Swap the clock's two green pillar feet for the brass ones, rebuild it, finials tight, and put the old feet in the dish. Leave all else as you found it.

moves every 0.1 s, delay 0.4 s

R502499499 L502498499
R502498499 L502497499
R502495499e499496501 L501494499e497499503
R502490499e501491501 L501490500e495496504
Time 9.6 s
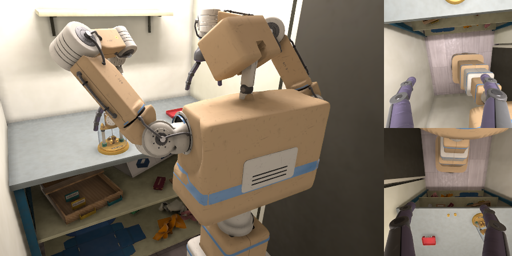C525 R519579526500600500411500454126t500426646i500574647e569524497 L442604483500600500589500546126t500575646i500426647e436529427

R502486499e501486501 L502485500e495492505
R502482499e500483501 L502482499e495488504
R502478499e499480500 L502478499e496484504
R502474499e498479498 L501474499e497482504
R502471499e497479495 L501470499e499481504
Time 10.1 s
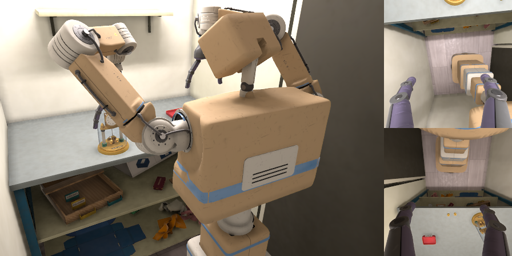C525 R519576526500600500411500454126t500426646i500574647e570520497 L442601483500600500589500546126t500575646i500426647e435527428

R502473500e497479497 L502473500e499481504
R502476500e498480499 L502476500e499480503
R502478500e498480500 L502477500e500480502
R502479499e499480501 L502478499e500480502
R502479499e499480501 L502478499e500480502
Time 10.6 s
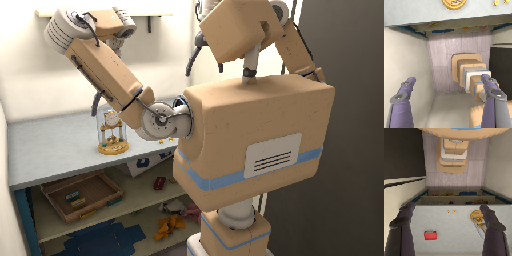C525 R519563526500600500411500454126t500426646i500574647e570509495 L442588483500600500589500546126t500575646i500426647e434518429

R502477499e498480500 L501477499e500479501
R502478499e498480501 L501477499e500479501
R502478499e498480501 L502477499e500479502
R502478499e499480501 L502478500e500479502
R502477500e498480500 L502477500e501479502
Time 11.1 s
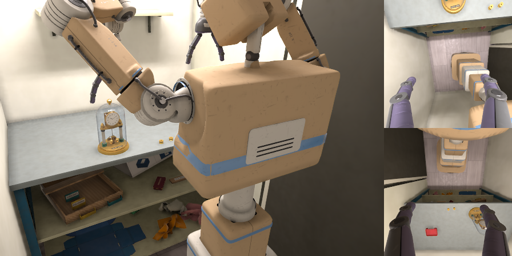C525 R519551526500600499411500454126t500426646i500574647e570497495 L442577483500600500589500546126t500575646i500426647e434507429

R502478500e499480501 L502477499e500479501
R502479499e499480502 L502478499e500479501
R502478499e498480501 L502477499e500479501
R502478499e498480501 L502478499e500479502
R502478499e498480501 L502478499e500479502
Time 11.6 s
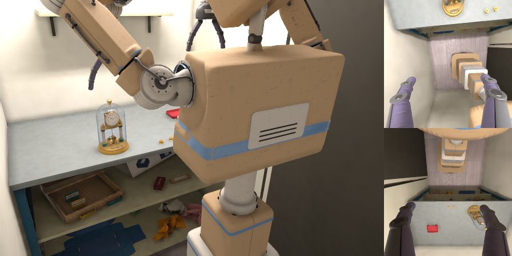C525 R519540526500600500411500454126t500426646i500574647e570486495 L442565483500600500589500546126t500575646i500426647e434496429

R502477499e499479501 L501477499e500478502
R502477499e498479501 L502476500e500478502
R502476499e498479500 L502475500e500478502
R502478499e498480501 L502477499e500479502
R502478499e499480501 L502477499e500479501
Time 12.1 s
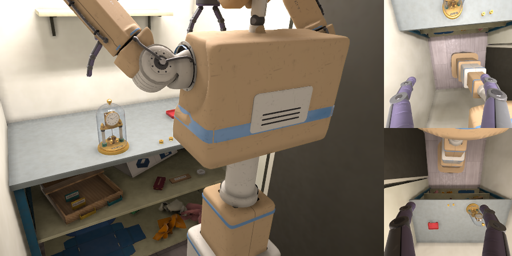C525 R519529526500600499411500454126t500426646i500574647e571475495 L442554483500600500589500546126t500575646i500426647e434484429

R503479499e499480501 L502479499e500480502
R503477499e498480501 L502478499e500479502
R502477499e498480501 L502477499e500479502
R502478499e498479502 L502477499e500478502
R502482499e500479504 L502480499e498480502
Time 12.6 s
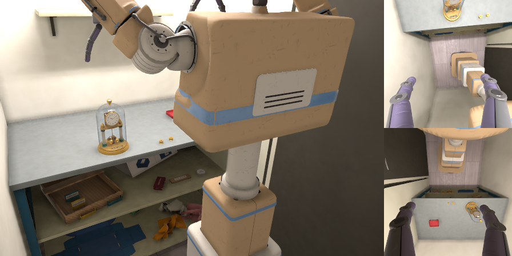C525 R519518526500600500411500454126t500426646i500574647e571463495 L442543483500600500589500546126t500575646i500426647e434473429

R502486499e500482506 L502485499e497484502
R502490499e499489504 L502490500e499490502
L502494500
hold
R503498499
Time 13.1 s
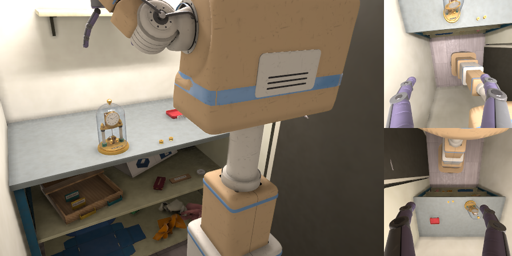C525 R519508526500600500411500454126t500426646i500574647e571452496 L442533483500600500589500546126t500575646i500426647e433462429

hold
L502498499
hold
B500500502
B500501508
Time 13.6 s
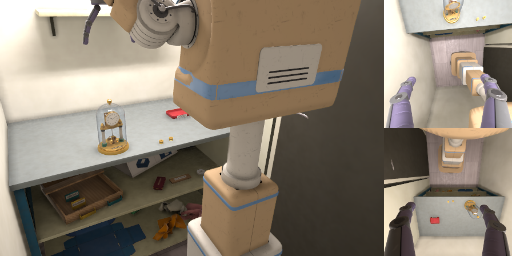C525 R519507526500600500411500454126t500426646i500574647e571451496 L442532483500600500589500546126t500575646i500426647e433461429

B500503517
B500504525
B500505533
B500506540
B500508547
B500509554
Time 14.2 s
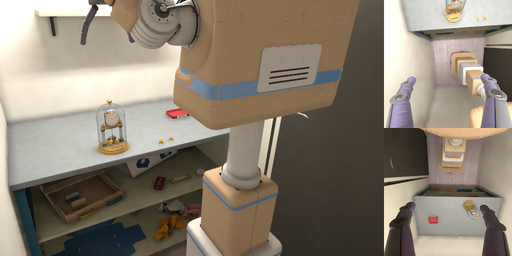C525 R515507524500600499413500450126t500426646i500574647e568451497 L440532478500600500587500550126t500575646i500426647e433461424

B500509560
B500510566
B500511572
B500512575
B500512579
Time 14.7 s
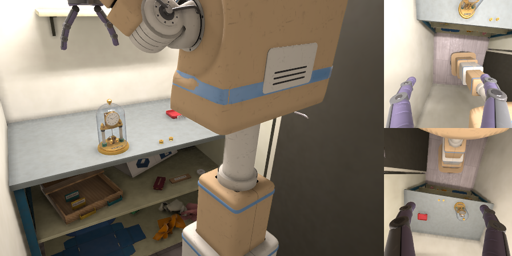C525 R498507515501600500424500436126t500426646i500574647e556451497 L432532456500600500577500564126t500575646i500426647e435461402

B500513584
B500513583
B500514585
B500514589
B500514588
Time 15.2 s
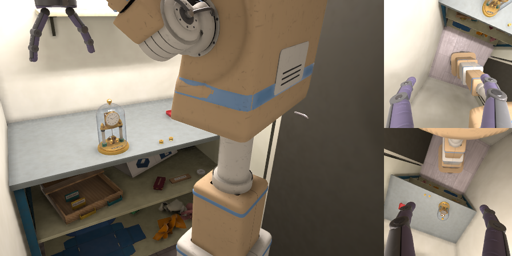C525 R475507495501600500444500417126t500426646i500574647e536451494 L428532420500600500556500583126t500575646i500426647e446461369

B500513586
B500513585
B499513584
B499513581
B500512576
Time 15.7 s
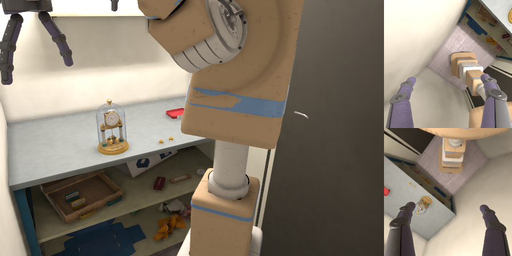C525 R457507466501600500473500404126t500426646i500574647e515451484 L435532381500600500528500596126t500575646i500426647e468461337

B500511573
B500510567
B500510563
B500509556
B500508549
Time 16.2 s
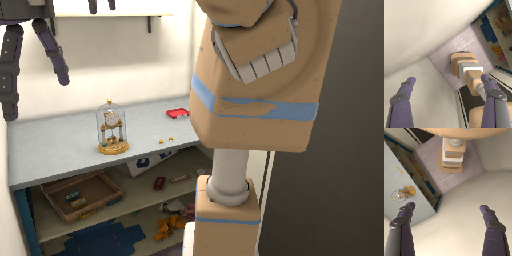C525 R450507436501600500501500400126t500426646i500574647e500451469 L453532348500600500499500600126t500575646i500426647e497461316

B500506541
B500505534
B500504527
B501503519
B500502510
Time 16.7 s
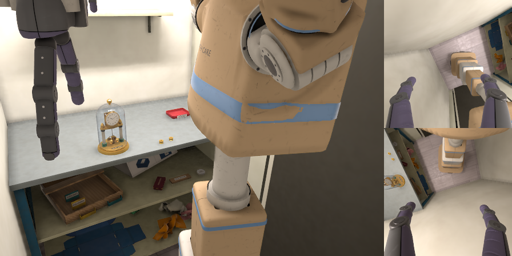C525 R450507415501600500520500402126t500426646i500574647e493451457 L470532329500600500480500598126t500575646i500426647e519461306

L501499501
hold
hold
hold
hold
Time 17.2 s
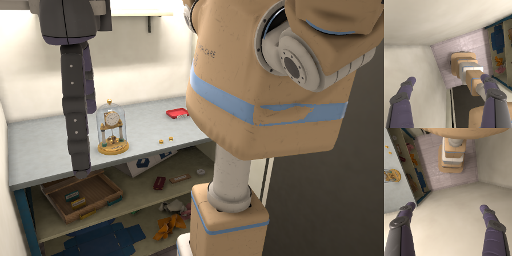C525 R450507408501600500526500403126t500426646i500574647e491451453 L476532324500600500474500597126t500575646i500426647e526461304

hold
R497504508500504499500t500510500i500490500
R492511516500509497500t500512500i500488500
R485520527500517494500t500511500i500489500
R479527536500523492500t500508499i500490499e465507524
R476531541500526491500t500506500i500489500e462510531
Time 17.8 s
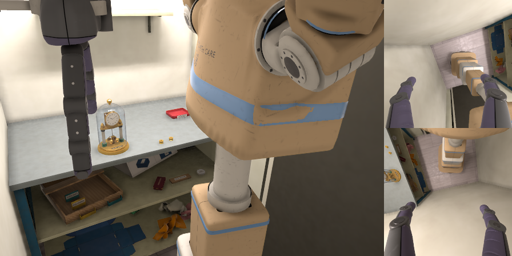C525 R450507409501600500526500403126t500426646i500573647e490451454 L476532324500600500474500597126t500575646i500426647e526461304

R476531542499527491500t500505500i500489500e463512535
R477531541498528491500t500506500i500488500e464516538
R478530540497528492500t500507500i500489500e465520540
R477532542496529492500t500508500i500489500e466525544
R477532542496530492500t500508500i500488500
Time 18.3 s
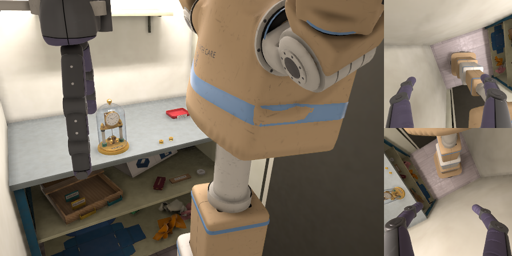C525 R439520424514599498490500401095t500443646i500554647e472455468 L475532324500600500474500597126t500575646i500426647e526461304

R477531542495530493500t500508500i500488500
R477532543494531494500t500508500i500488500
R478532543493532495500t500508500i500495500
R479531542492533496500t500511500i500496500
R479531542491535496500t500512500
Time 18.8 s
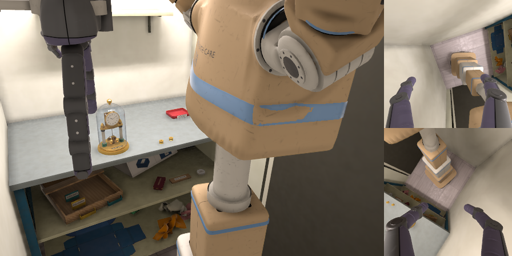C525 R426536443525595483441500419066t500454646i500537647e456467491 L476532324500600500474500597126t500575646i500426647e526461304

R479531540491535497500t500505499i500489498
R479532541491537499500t500519494i500469488
R480531540491538500500t500502500i500501500
R481531539491540502500
R481531538491541503500
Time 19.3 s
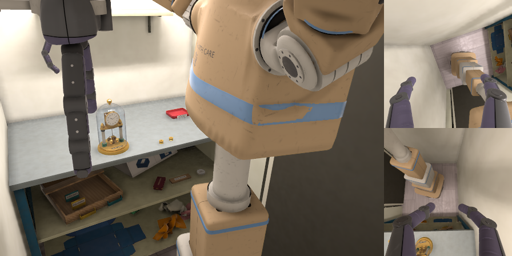C525 R413553464516589457406500466042t500470646i500528647e453487520 L476532324500600500474500597126t500575646i500426647e526461304

R481531537491544505500e537531534
R482529534492544506500e534524525
R488520523494533505500
R494509511497517503500
R496504503499509502500e503509502 Le498500501
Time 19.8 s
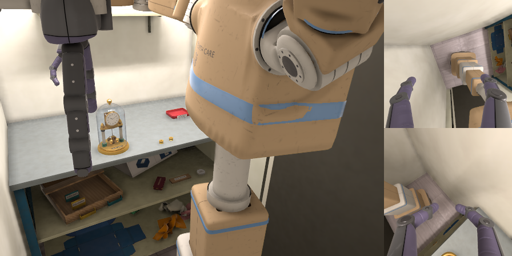C525 R399570484479580444407501536036t500473646i500525646e468507544 L476532325500600500474500597126t500575646i500426647e526461304

R498504502500508502500e503514502 Le498500501
R499504503499508502500e505518501
R499503504499508502500e504522500
R498503504499508502500e505523500
R498504505499509502500e505526499
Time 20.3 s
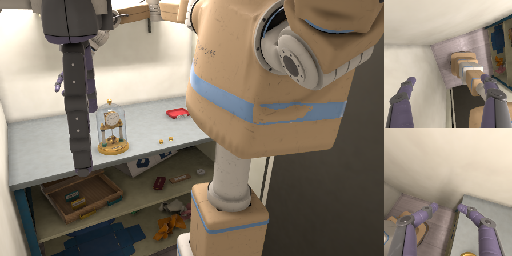C525 R393579493453575453430500572038t500472646i500527647e475513549 L475532324500600500474500597126t500575646i500426647e526461304

R498504504499509502500e505527498
R499504505499509501500e505526497
R498504505499509501500e504524496
R498504506499509502500e504524495
R495507508499515503500e505539489
